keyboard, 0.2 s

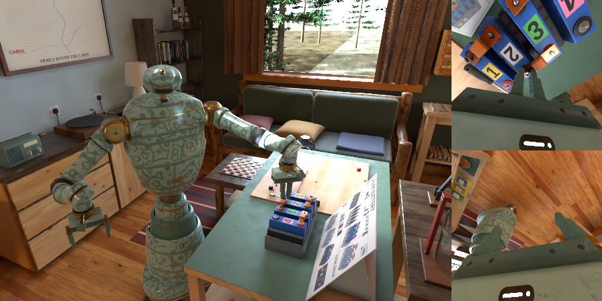R -518 755 889, -5 100 8, -87 0 -49, 110. L 221 657 1008, -1 100 0, -99 -1 -17, 12. Base. Camera 802, -1 41 91, 100 2 0

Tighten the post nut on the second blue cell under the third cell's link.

L> r8 q1 x1
